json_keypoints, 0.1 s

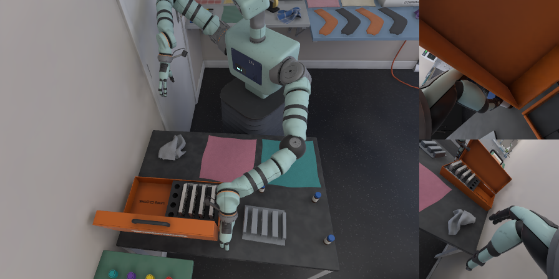R 430 -177 274, 0 0 -100, 86 50 0, 81, tips 13 -10 103, 18 89 104, 3 90 105. L 670 443 67, 3 3 -100, -71 -71 -5, 15, tips 13 -27 104, 18 -54 105, 3 -54 105. Base. Camera 805 623 1010, -34 -49 -80, -75 66 -8
{"right": {"points": [430.1, -176.8, 393.9, 386.6, -202.1, 273.9, 473.6, -151.6, 273.9], "thumb": [12.6, -10.4, 103.3], "index": [17.8, 89.0, 104.3], "middle": [3.4, 89.6, 105.3]}, "left": {"points": [666.1, 438.9, 187.2, 657.9, 430.3, 66.6, 682.6, 455.1, 68.2], "thumb": [12.6, -26.5, 104.2], "index": [18.3, -54.3, 105.0], "middle": [3.4, -54.1, 105.3]}, "base": [0.0, 0.0, 0.000]}

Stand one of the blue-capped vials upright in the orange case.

{"right": {"points": [430.1, -177.0, 393.9, 386.5, -202.1, 273.9, 473.5, -151.6, 273.9], "thumb": [12.6, -10.3, 103.3]}, "left": {"points": [665.9, 438.9, 187.4, 663.0, 435.6, 67.0, 677.1, 449.7, 68.0], "thumb": [14.6, -41.6, 99.2], "index": [17.3, -44.3, 102.0], "middle": [3.7, -48.5, 103.4]}, "base": [-0.1, 0.0, 0.000]}
